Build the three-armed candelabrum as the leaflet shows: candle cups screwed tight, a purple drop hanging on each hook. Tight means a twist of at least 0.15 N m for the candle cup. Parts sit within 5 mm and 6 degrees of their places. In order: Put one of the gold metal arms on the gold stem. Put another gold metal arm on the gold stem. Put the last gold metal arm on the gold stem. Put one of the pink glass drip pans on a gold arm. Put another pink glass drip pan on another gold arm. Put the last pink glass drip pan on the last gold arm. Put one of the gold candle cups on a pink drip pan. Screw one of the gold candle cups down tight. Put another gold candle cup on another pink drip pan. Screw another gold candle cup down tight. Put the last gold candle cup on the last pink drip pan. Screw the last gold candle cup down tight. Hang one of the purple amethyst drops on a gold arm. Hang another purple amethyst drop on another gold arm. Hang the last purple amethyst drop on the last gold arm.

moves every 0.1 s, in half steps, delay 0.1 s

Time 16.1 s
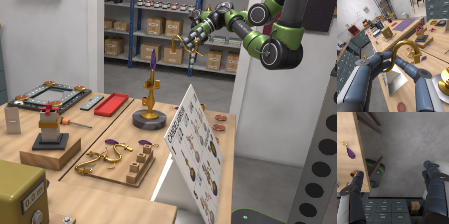C522 R541597669497600501510499599126t500425646i512574647m488574647e613524634 L521549549449530420440555558005t500512645i512490646m488490646e596543508

B496475491
B497488495
hold
hold
L499500493
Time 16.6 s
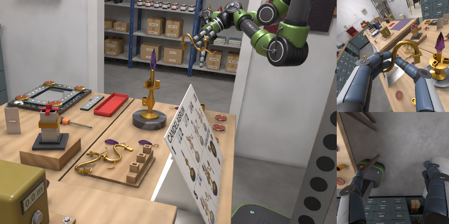C522 R550597677498600501513499599126t500425646i512574647m488574647e619524639 L527550558447530421442555560005t500512645i512490646m488490646e601543514

hold
hold
hold
hold
hold
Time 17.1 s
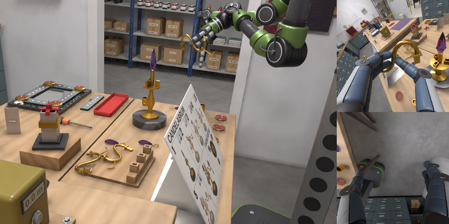C522 R550597677498600501513499599126t500425646i512574647m488574647e619524639 L527550558447530421442555560005t500512645i512490646m488490646e600543514

hold
hold
R500502497 L500504497
R501512499e497512503 L501512499e500514503
R503526500e497526503 L503526500e500528503
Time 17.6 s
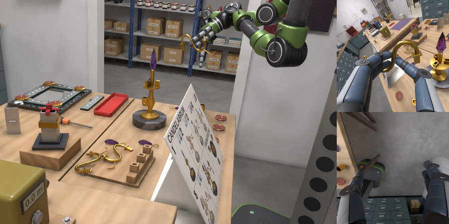C522 R549597677498600501513499599126t500425646i512574647m488574647e619524640 L527550558447531421442555560005t500512645i512490646m488490646e600543514

R504540499e499542501 L504540499e498544504
R501550499e497548503 L501550499e499550501
R500562497e496548504 L501562499e500554500
R500562497e496550504 L500564497e500554500
R501558499e497550503 L503560497e500554500
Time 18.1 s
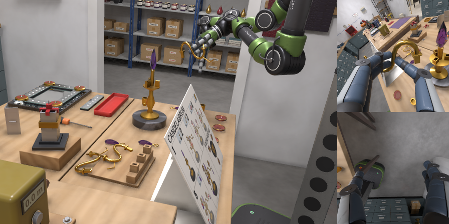C522 R550607677498600501513499599126t500425646i512574647m488574647e618534640 L527560558447531421442555560005t500512645i512490646m488490646e601553514

R501552499e497552503 L503554497e499554501
R503552497e497552503 L503552497e500554503
R503554497e497550503 L501552499e500554503
R503552497e497550503 L501550499e498552504
R501548499e497550503 L501548499e498552504
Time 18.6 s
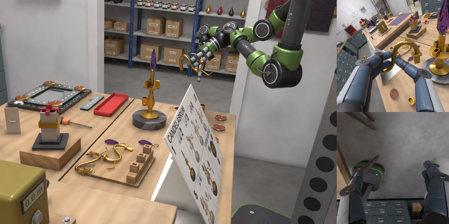C522 R550619677498600501513499599126t500425646i512574647m488574647e618545640 L527572558447530421442555560005t500512645i512490646m488490646e601564513

R501548499e497550503 L501550499e498552504
R501550499e497550503 L501552499e500552503
R501550499e497550503 L501550499e500552503
R501548499e497550503 L501548499e500552503
R501548499e497550503 L501548499e500552503
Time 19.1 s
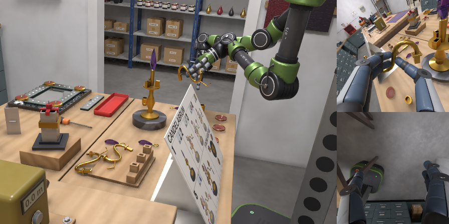C522 R550630677498600501513499599126t500425646i512574647m488574647e618556640 L527583558447530421442555560005t500512645i512490646m488490646e601575514

R501550499e497550503 L501550499e499552501
R501550499e497550503 L501552499e499552501
R501550499e497550503 L501550499e499552501
R501548499e499550501 L500550497e499552501
R500546497e499552501 L500546497e500552503
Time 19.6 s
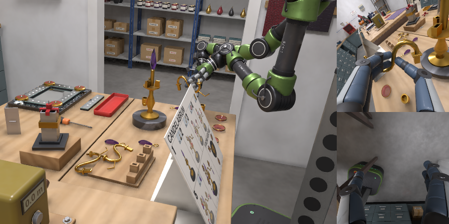C522 R550641677498600501513499599126t500425646i512574647m488574647e618567640 L527594558447531421442555560005t500512645i512490646m488490646e601586514

R500540497e500554500 L501540499e498554504
R500528497e500542500 L503528497e498542504
hold
L501504499i500508497m500508496
hold
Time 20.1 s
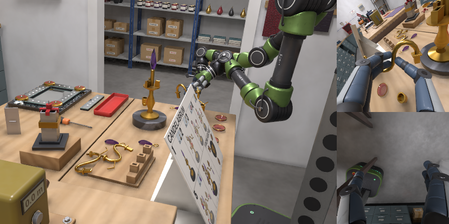C522 R549647677498600501513499599126t500425646i512574647m488574647e619575639 L527600558447531421442555560005t500512645i512490646m488490646e600594514

hold
L499496499500498503500
R501500499 L496488501500494503500
L487476504498488507500
L480466507497484508500
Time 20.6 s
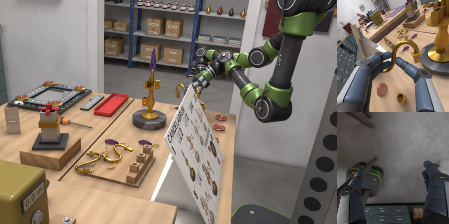C522 R550647677498600501513499599126t500425646i512574647m488574647e619575639 L527600558448530420440554559005t500512645i512490646m488491646e600593516

L472456511497482511500
L468450512498480513500
L464444514498476515500
L464440511498472518500
L467440511498472518500
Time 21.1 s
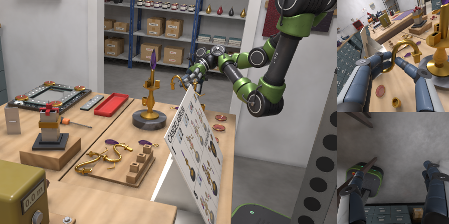C522 R550648677498600501513499599126t500425646i512574647m488574647e619575639 L520590560458524412428549548005t500512645i512490646m488491646e593592528

L470444508496474517500
L474450507498476515500
L476458506498480513500
L477468504498482513500
L477480504498484510500
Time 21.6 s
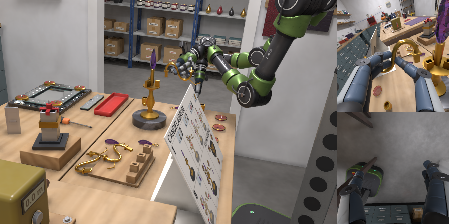C522 R550648677498600501513499599126t500425646i512574647m488574647e619575639 L514579562473519406415541533005t500512645i512490646m488491646e586588539

L477498504500488508500
L479512503500492506500
L484516501
hold
hold
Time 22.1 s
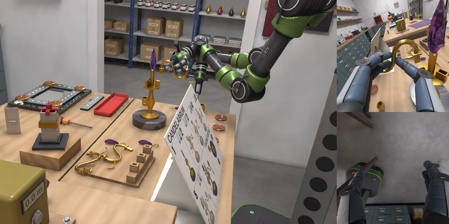C522 R550648677498600501513499599126t500425646i512574647m488574647e619575639 L510580563479517404411537526005t500512645i512490646m488491646e582586542

hold
hold
L496506501499500496500
R501498499 L490512501500500492500
L487520501499500490500
L489522499500500492500m500507498
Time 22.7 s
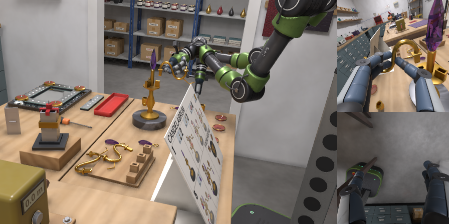C522 R550648677498600501513499599126t500425646i512574647m488574647e619575639 L509582564479517404412540526005t500512645i512490646m488491646e582586542

L494520500
L497512500500500497500
L501506499
L501502499
hold
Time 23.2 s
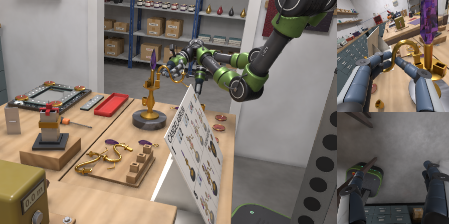C522 R550648677498600501513499599126t500425646i512574647m488574647e619575639 L508585564480517404413543526005t500512645i512490646m488491646e581586542

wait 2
L501500499
L503502497503498500500
L502506496
L502508496503496500500
L500512497
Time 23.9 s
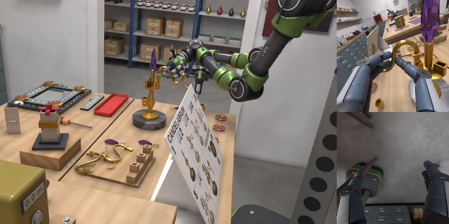C522 R550648677498600501513499599126t500425646i512574647m488574647e619575639 L508586564481519404413543525005t500512645i512490646m488491646e581586542

L501512499
L501510499
L503508497
hold
hold
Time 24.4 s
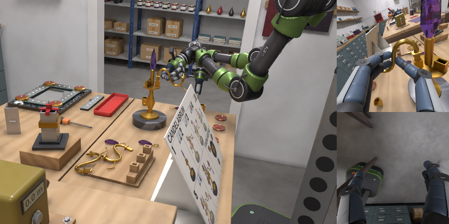C522 R550648677498600501513499599126t500425646i512574647m488574647e619575639 L508588564481519404413542525005t500512645i512490646m488492646e581586542

hold
hold
L501502499
L501508499500500503500
L501512499
L501512499
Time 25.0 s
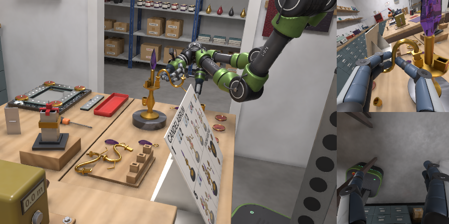C522 R550648677498600501513499599126t500425646i512574647m488574647e619575639 L508590564481518404412541525005t500512645i512490646m488492646e581586542

L500512497
L500512497
L500514497
L501512499
L503508497
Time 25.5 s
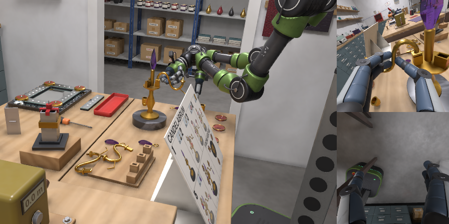C522 R550648677498600501513499599126t500425646i512574647m488574647e619575639 L507593564481518403412541525005t500512645i512490646m488491646e581586542

hold
L500498497
hold
hold
hold
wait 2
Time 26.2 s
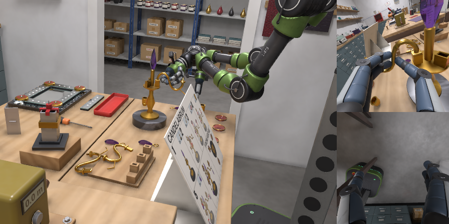C522 R550648677498600501513499599126t500425646i512574647m488574647e619575639 L508593564481518404412541525005t500512645i512490646m488491646e581586542

L501500499
L501502499
L501504499
L500504497
hold
L500498497
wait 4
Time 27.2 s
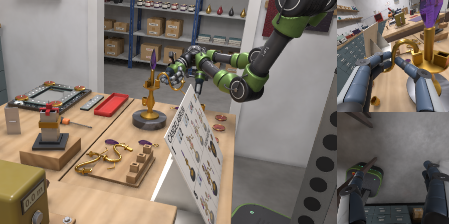C522 R550648677498600501513499599126t500425646i512574647m488574647e619575639 L507593564481518404412541525005t500512645i512490646m488491646e581586542

hold
L503500497
L502500496500500497500
hold
L500502494
L502504496500500497500
hold
L502504496
L502498496500500500500
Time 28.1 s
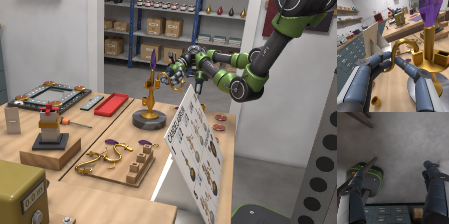C522 R550648677498600501513499599126t500425646i512574647m488574647e619575639 L507593564481518403413543525005t500512645i512489646m488491646e581586542

hold
hold
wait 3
L500500494
L499498493500500497500
L498500491
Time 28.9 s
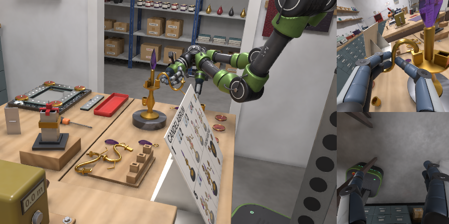C522 R550648677498600501513499599126t500425646i512574647m488574647e619575639 L507592563481518403413543525005t500512645i512490646m488491646e581586542

L499504493
L499506493
Lm500507496
L499498496
hold
hold
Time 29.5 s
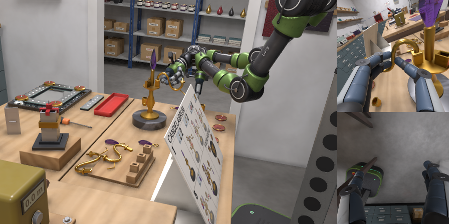C522 R550648677498600501513499599126t500425646i512574647m488574647e619575639 L507593563481518403414544525004t500512644i512489646m488491646e581586542

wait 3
L500500494t500496499i500505498m500504499
Lt500499500i500501500m500501500
Lt500501500i500499500m500499500
Lt500503500i500497500m500497500
Lt500504500i500496500m500496500
Lt500506500i500493500m500492500
hold
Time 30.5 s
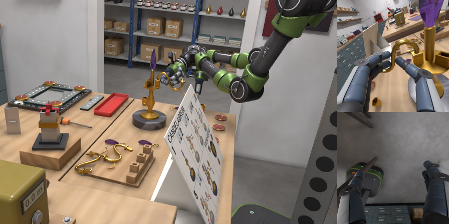C522 R550648677498600501513499599126t500425646i512574647m488574647e619575639 L507593563482519403414544525014t500516645i512485647m488487646e581586541

Li500496500
hold
Lt500501501
L501498499
hold
L503498503m500499501
L504496510
L506494522
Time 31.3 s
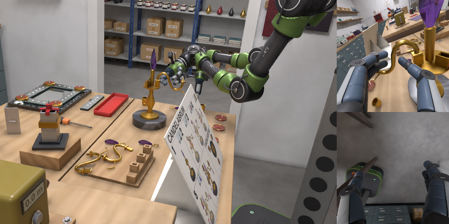C522 R550648677498600501513499599126t500425646i512574647m488574647e619575639 L507592563481518403414544525022t500520646i512481647m488481647e581586542

L508492536
L510490544
L512490549
L509490540
hold
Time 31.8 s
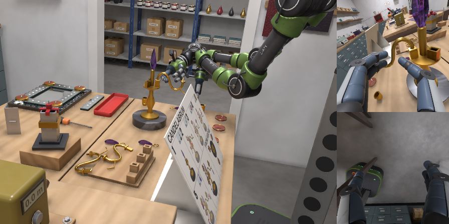C522 R550648677498600501513499599126t500425646i512574647m488574647e619575639 L509591571481518403414544525022t500520646i512481647m488481647e579583548

hold
hold
hold
R517488498503512503500t500507500i500493500m500493500 L504494499506500500500
R538478498504526507500t500512500i500488500m500488500 L506488500508500500500
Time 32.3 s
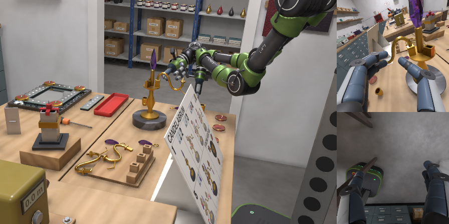C522 R550647677497600502514499599126t500426646i512572647m488572647e620576639 L509590574481519404414544525022t500520646i512481647m488481647e579583549

R568462498506542513500t500511500i500489500m500489500 L510480502513502502500
R592450498508554517500t500511499i500490499m500490499 L514476504517502504500
R608440497509560519500t500511500i500489500m500489500 L514472504520504504500
R615436499508564517500t500511500i500489500m500489500 L514470504521504505500
R618432499505564514500t500512500i500488500m500488500 L511472503520504504500
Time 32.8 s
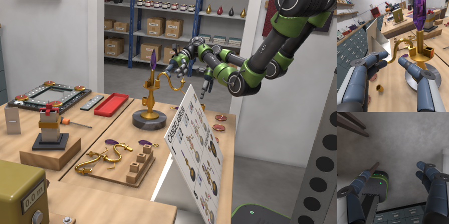C522 R568637677488599510549497587092t500445646i512554647m488554647e642589625 L511586575479530407413539532022t500520646i512481647m488481647e580583548

R619432501504566513500t500511500i500489500m500489500 L511474503520502504500
R620432502501566510500t500511500i500489500m500489500 L511474503520502504500
R619432504500566508500t500512500i500488500m500488500 L511474503521502505500
R615432502497566505500t500512500i500488500m500488500 L511474503521504505500
R610434500497566503500t500512500i500488500m500488500 L510474502521504505500
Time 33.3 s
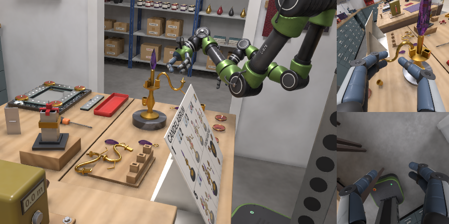C522 R592623678487598516583502555058t500462646i512537647m488537647e659593609 L514581576476543413413531539022t500520646i512481647m488481647e581584548

R608436497496566501500t500512500i500488500m500488500 L510476502521504505500
R601438495494566500500t500508498i500494499m500494499 L510476502520502504500
R580448496496556498500t500503500i500497500m500497500 L510482502517502504500
R557462497496544498500t500508498i500494499m500494499 L508486500513502502500
R533480498499526499500t500518495i500486497m500486497 L506492500
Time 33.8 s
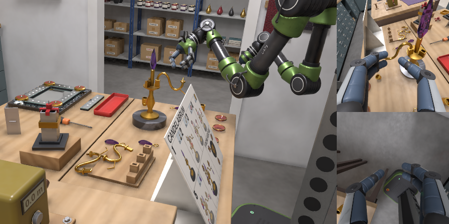C522 R610612678493598517598504518038t500473645i512528646m488528646e664594599 L515577577473552419413523544022t500520646i512481647m488481647e582584547

Rt500504499i500497499m500497499
Rt500495502i500502501m500502501
hold
hold
hold
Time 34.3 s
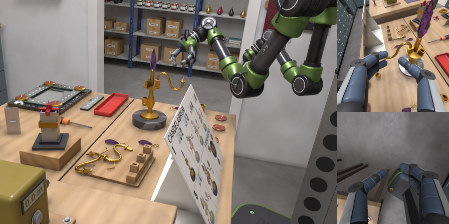C522 R613611678495598517599504509033t500474646i512525647m488525647e664593598 L516576577472554420413522545022t500520646i512481647m488481647e582584547

Rt500499500
hold
R502496496
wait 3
R501498499 L500498497
R501494499 L500494497
R501484499e499484501 L500484497e500484500
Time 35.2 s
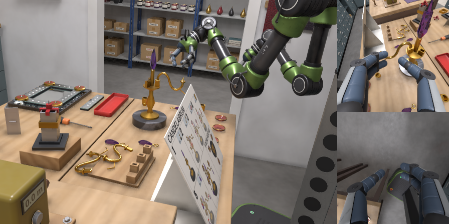C522 R613610678495598517599504509034t500474646i512525647m488525647e664593598 L516576577472554420413522545022t500520646i512481647m488481647e582584547

R501470499e500470500 L500470497e500470500
R501454499e500454500 L500456497e500454500
R502444496e500448503 L502446496e499448501
R500432497e498446507 L503434497e497444505
R500436497e497446505 L501436499e497444505
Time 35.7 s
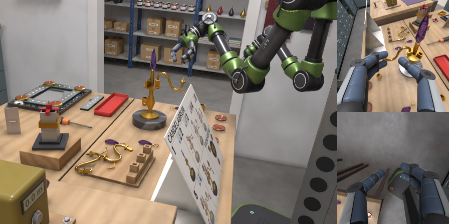C522 R614603678495598517599504509034t500474646i512525647m488525647e664585598 L515569577472554420413522545022t500520646i512481647m488481647e582576547

R501440499e498446504 L501440499e498444504
R501446499e500446500 L500446497e499446501
R501444499e500446500 L500444497e500446500
R500444497e499446501 L500444497e499446501
R500446497e500446500 L500446497e500446500
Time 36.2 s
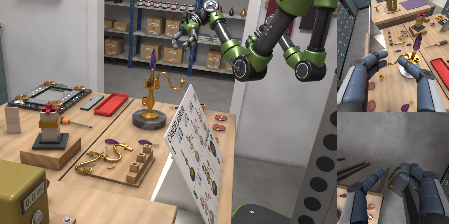C522 R614590678495598517599504509034t500474646i512525647m488525647e664574599 L515556577472554420413522545022t500520646i512481647m488481647e582564548

R500446497e500446500 L501446499e500446500
R500446497e500446500 L503446497e500446500
R500444497e499446501 L503444497e500446500
R501444499e499446501 L502444496e500446500
R501444499e500446500 L500446497e500446500
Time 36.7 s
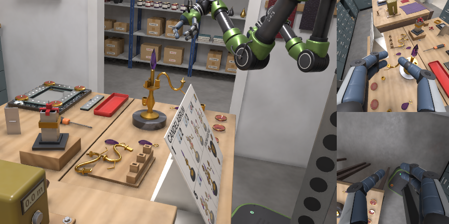C522 R613579678495598517599504509034t500474646i512525647m488525647e664562599 L516545577472554420413522545022t500520646i512481647m488481647e582553548

R503444497e500446500 L500446497e499446501
R502446496e500446500 L500446497e499446501
R500446497e500446500 L500446497e499446501
R500444497e499446501 L500444497e499446501
R500448497e500446500 L501448499e500446500
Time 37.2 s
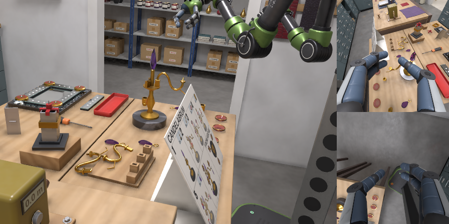C522 R613568678495598517599504509034t500474646i512525647m488525647e664551599 L515534577472554420413522545022t500520646i512481647m488481647e582542548

R501456499e502446496 L503456497e502448496
R501470499e502456496 L503470497e503460495
R503482497 L502484496
R502492496
hold
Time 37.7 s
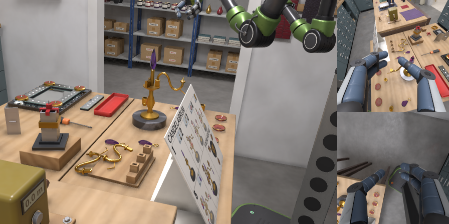C522 R614561678495598517599504510034t500474646i512525647m488525647e665543598 L516527577472554420413522545022t500520646i512481647m488481647e582534547

hold
hold
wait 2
B500504505
B501510513
B502518523
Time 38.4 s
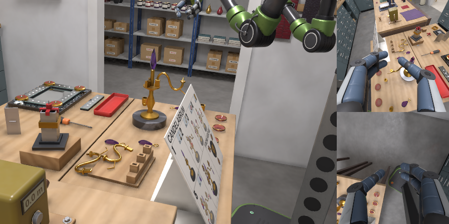C522 R611561677494598517599504511034t500474646i512525647m488525647e663543597 L515526575474554420413522543022t500520646i512481647m488481647e581534545

B503525532
B503533542
B503539550
B503545558
L503496495501500501500 B503551565
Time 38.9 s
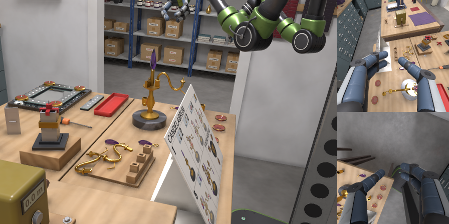C522 R580561655492598516596504526034t500474646i512525647m488525647e645543584 L501527539487554417407522529022t500520646i512481647m488481647e572534520

B503556571
B503559576
B503562581
B503565584
B503567586
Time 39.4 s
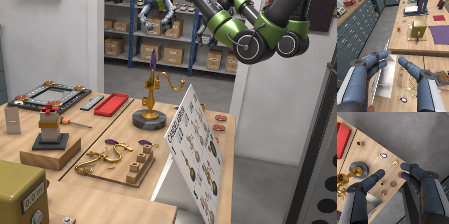C522 R537561606488598513586504552034t500474646i512525647m488525647e618543556 L492526473509554416402521503022t500520646i512481647m488481647e566534474

B503567586
L506498497 B502567586
L506498500 B502565584
B503563581
B503560577
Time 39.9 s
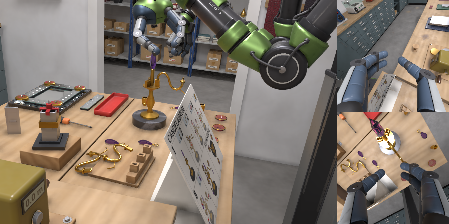C522 R507561540485598509566504575034t500474646i512525647m488525647e599543517 L504527400534554423406521473022t500520646i512481647m488481647e574534424

B503557573
B503552567
B503546560
B503540552
B503534544
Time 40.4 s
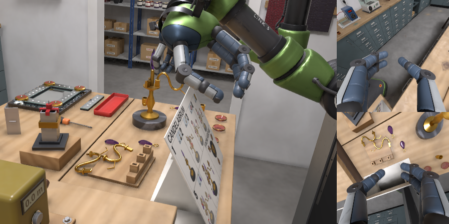C522 R498560486483598505547503588034t500474646i512525647m488525647e593543485 L527527349551554433415521453022t500520646i512481647m488481647e589534388

B502527535
B502520526
B501512516
hold
hold
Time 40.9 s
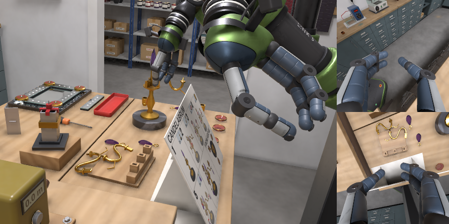C522 R498560466482598504540503592034t500474646i512525647m488525647e592543473 L539527332556554438419521446022t500520646i512481647m488481647e597534377

hold
hold
hold
hold
hold
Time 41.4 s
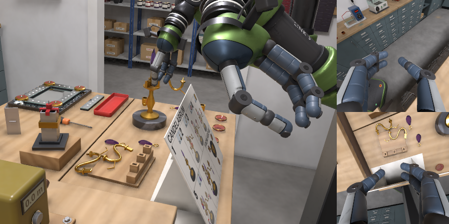C522 R497561468482598504540504592034t500474646i512525647m488525647e592543474 L538526333556554437419521446022t500520646i512481647m488481647e597534377

hold
hold
R503500506500502500500
R504500523499512501500
R507502547496526501500
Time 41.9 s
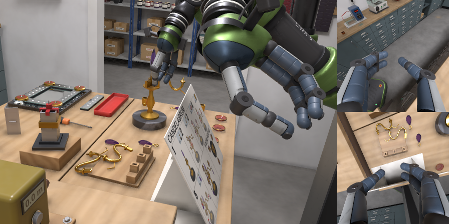C522 R497561469483598504541504591034t500474646i512525647m488525647e592543474 L538526333556554437419521446022t500520646i512481647m488481647e597534377

R512504586493544504500
R518508618491556505500
R525512639491562505500
R529518646491564502500
R532522646493566501500
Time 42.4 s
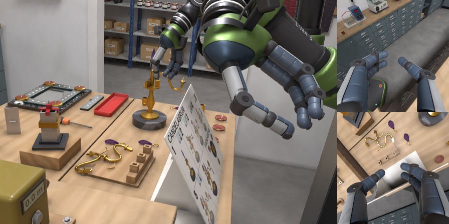C522 R501563495482598504575511566034t500474646i512525647m488525647e597543470 L538526333556554437419521446022t500520646i512481647m488481647e597534377

R535526643494566500500
R538530638493566498500
R541532635495566497500
R541528630492566494500
R541522627492566491500
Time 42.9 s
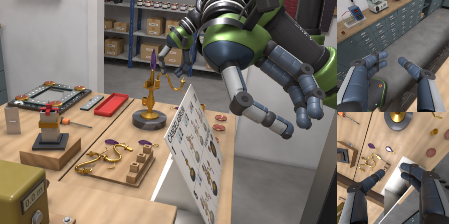C522 R508569521485599505595513528034t500474646i512525647m488525647e594543467 L538526333556554437419521446022t500520646i512481647m488481647e597534377

R540516623489566491500
R539512618488564489500
R536506612486564488500
R537502610487564485500
R534502607485564484500
